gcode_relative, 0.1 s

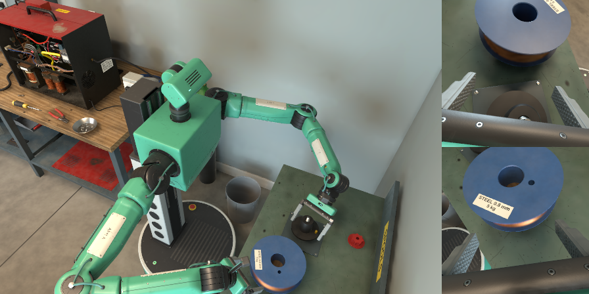R 491 -317 121, 36 60 -71, 86 -51 0, 110. L 615 -43 112, -22 -67 -70, -95 31 1, 110. Base. Camera 623 -787 1204, -32 64 -70, 89 45 0

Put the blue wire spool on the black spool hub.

T2 G91 G1 X2.6 Y-13.7 Z1.6 A0.4 B-0.3 C-3.6 S109.6
